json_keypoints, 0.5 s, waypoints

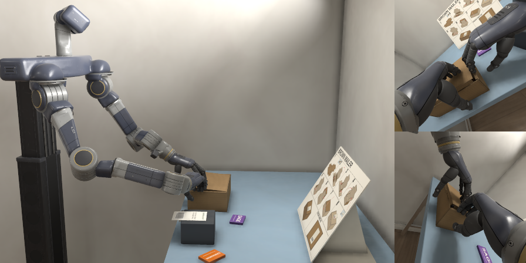R 575 -65 931, 10 55 -83, 15 81 56, 30, tips 15 24 124, 21 69 125, 3 70 125, -12 70 122, -27 72 109. L 546 7 941, 24 1 -97, -97 -6 -24, 89, tips 15 4 125, 21 -99 126, 4 -100 126, -13 -99 122, -27 -96 107. Base. Camera 918 -1586 1486, -21 96 -20, 98 21 -1
{"right": {"points": [563.0, -131.2, 1029.9, 571.4, -85.6, 916.4, 578.9, -44.5, 944.6], "thumb": [15.0, 24.4, 124.3], "index": [20.9, 69.5, 125.0], "middle": [3.5, 70.1, 125.3], "ring": [-12.2, 69.5, 121.9], "little": [-27.0, 72.2, 109.4]}, "left": {"points": [517.6, 4.9, 1057.6, 493.2, 3.1, 928.1, 599.1, 10.0, 954.1], "thumb": [15.5, 4.5, 124.8], "index": [21.2, -99.2, 125.9], "middle": [4.2, -100.4, 125.5], "ring": [-12.9, -99.0, 121.6], "little": [-26.9, -95.8, 106.6]}, "base": [0.0, 0.0, 0.000]}

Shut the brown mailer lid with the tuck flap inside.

{"right": {"points": [562.6, -129.7, 1023.9, 570.2, -84.5, 910.6, 577.3, -45.8, 936.2], "thumb": [15.1, 23.4, 124.3], "index": [21.5, 68.5, 124.7], "middle": [4.8, 63.2, 123.4], "ring": [-12.2, 69.4, 121.9], "little": [-27.1, 72.8, 109.4]}, "left": {"points": [503.1, 3.5, 1044.0, 478.3, 1.6, 915.0, 582.3, 8.5, 939.2], "thumb": [15.6, 4.8, 125.0], "index": [21.1, -98.5, 125.0], "middle": [3.7, -95.6, 125.2], "ring": [-12.9, -99.2, 121.6], "little": [-27.7, -99.0, 104.6]}}
